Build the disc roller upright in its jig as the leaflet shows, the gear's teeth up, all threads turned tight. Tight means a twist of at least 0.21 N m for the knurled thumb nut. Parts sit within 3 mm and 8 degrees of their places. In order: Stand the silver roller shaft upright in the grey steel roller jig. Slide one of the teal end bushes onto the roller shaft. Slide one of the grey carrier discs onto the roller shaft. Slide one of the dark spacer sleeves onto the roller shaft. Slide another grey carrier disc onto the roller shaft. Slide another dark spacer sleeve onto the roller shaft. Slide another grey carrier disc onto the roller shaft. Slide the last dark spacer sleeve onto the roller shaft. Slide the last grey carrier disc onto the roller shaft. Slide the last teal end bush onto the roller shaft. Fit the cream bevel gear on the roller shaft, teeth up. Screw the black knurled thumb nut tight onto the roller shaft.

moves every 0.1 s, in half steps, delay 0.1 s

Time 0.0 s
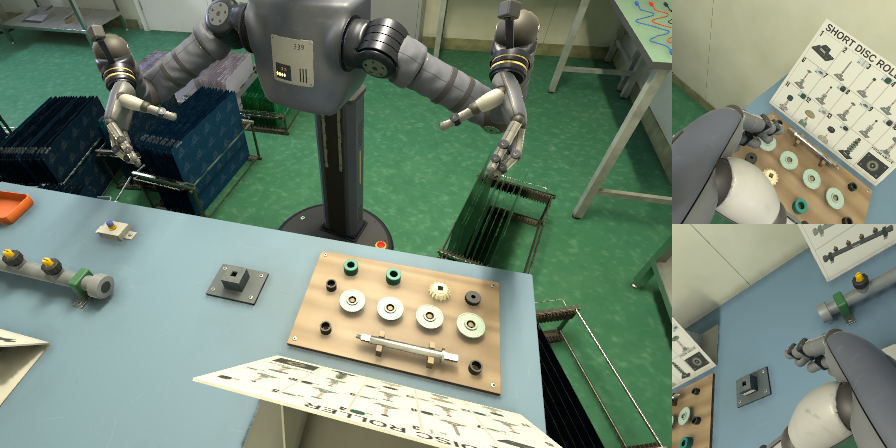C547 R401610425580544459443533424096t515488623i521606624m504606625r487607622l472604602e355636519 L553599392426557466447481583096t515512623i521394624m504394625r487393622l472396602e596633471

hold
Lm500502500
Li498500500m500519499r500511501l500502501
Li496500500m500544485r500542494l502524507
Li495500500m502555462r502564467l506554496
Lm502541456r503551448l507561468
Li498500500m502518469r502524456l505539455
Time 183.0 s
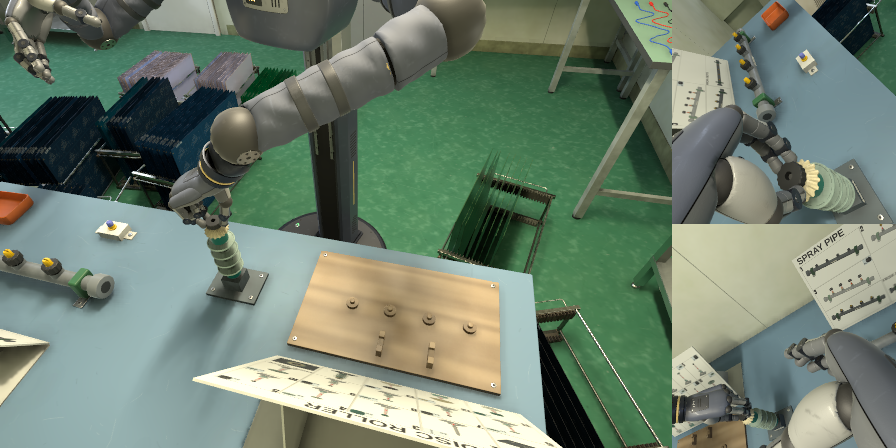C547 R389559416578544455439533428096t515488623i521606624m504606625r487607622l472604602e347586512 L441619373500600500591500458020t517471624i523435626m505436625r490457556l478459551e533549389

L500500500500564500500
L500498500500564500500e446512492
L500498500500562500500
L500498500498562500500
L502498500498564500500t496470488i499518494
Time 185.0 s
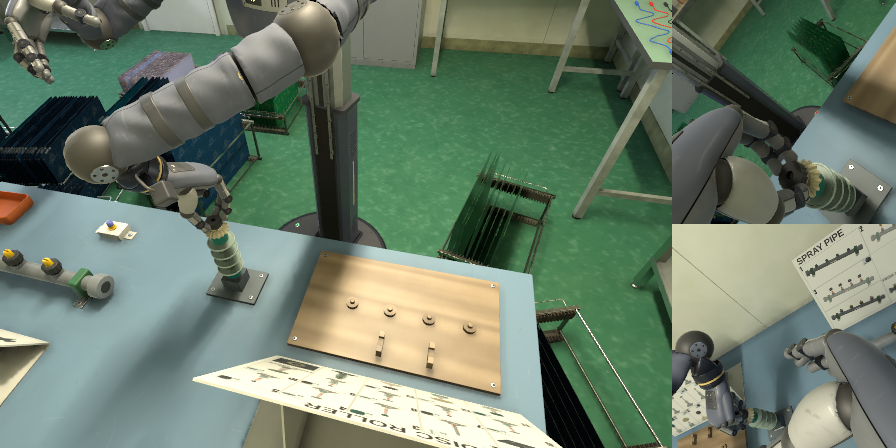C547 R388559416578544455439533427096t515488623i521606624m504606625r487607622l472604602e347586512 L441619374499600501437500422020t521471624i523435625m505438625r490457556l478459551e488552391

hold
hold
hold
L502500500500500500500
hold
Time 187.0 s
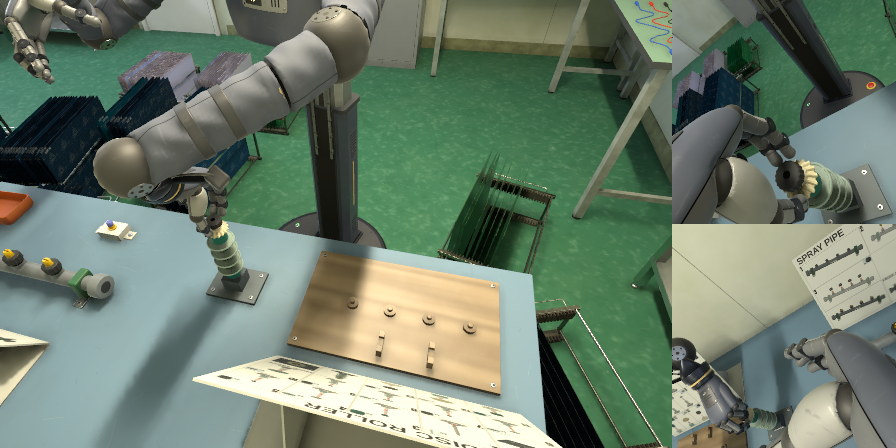C547 R389559416578544455439533427096t515488623i521606624m504606625r487607622l472604602e347586512 L441620373501600499518499402036t515479624i523428626m506428625r490460563l478461557e504554388

L500498502502392502500r500500502l500500502
L498498500500390502500r500500502e612488502
L500498502500392502500r500500502
L500498502500398502500l501500501e592474513
L500498500500404504500e566458510
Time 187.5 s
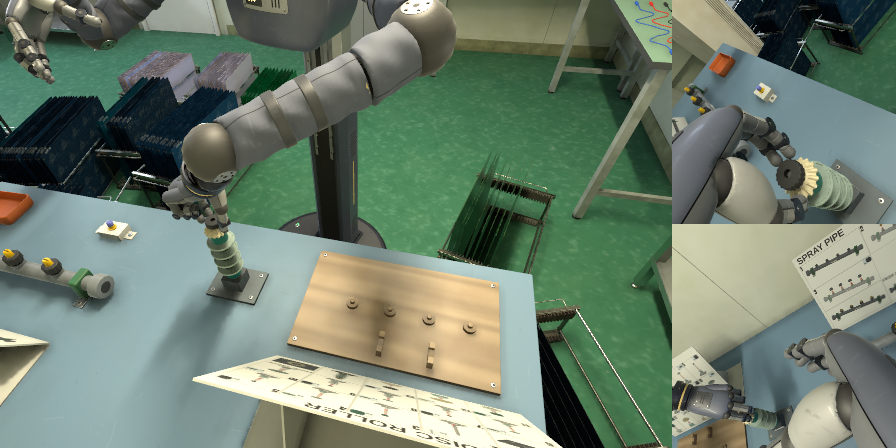C547 R389559416578544455439533427096t515488623i521606624m504606625r487607622l472604602e347586512 L442620373501600499588499453036t515479624i523428626m506428625r490460565l478461559e531550388

L498498502500420504500
L498498502500438502500
L498498502500448502500e508454504
L500500502500450500500
L500498502500450500500e494466502
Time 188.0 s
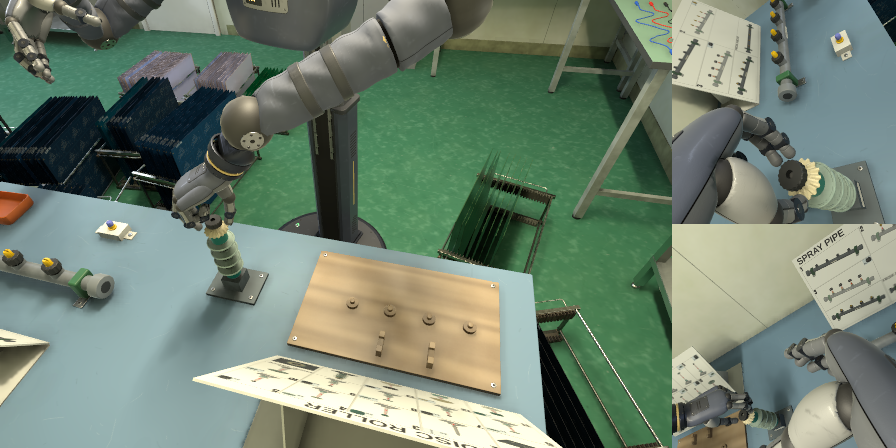C547 R389559416578544455439533427096t515488623i521606624m504606625r487607622l472604602e347586512 L441619373501600499599500517036t515479624i523428626m506428625r490460566l479461559e536537390

L500498502502450500500e508500502
L500500500502450500500e514530500
L500500498500448500500e514546500
Re500500500 L500500498498444500500
L500500500500428500500e484530493
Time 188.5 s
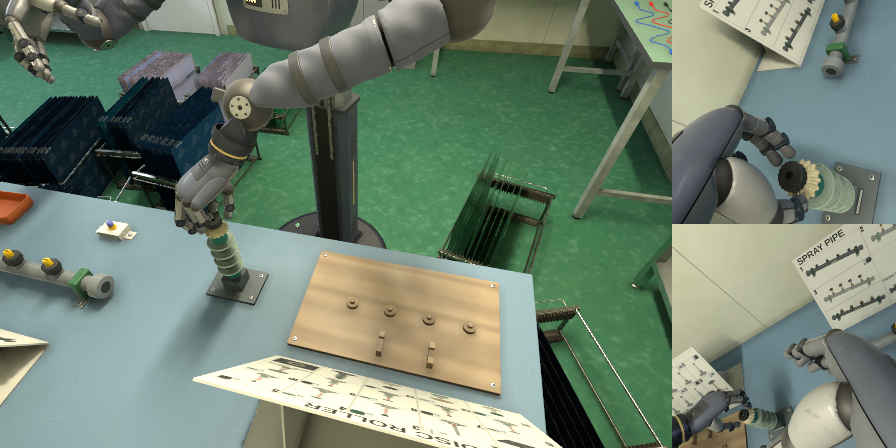C547 R389559416578544455439533428096t515488623i521606624m504606625r487607622l472604602e347587511 L442620373501600500582499558036t515479624i523428626m506428625r490460566l479461559e537543390

L496498500500410502500
L498502502500400500500e436522486
L498500500498394500500
L498500500500392498500
L500502500502392498500e404518495
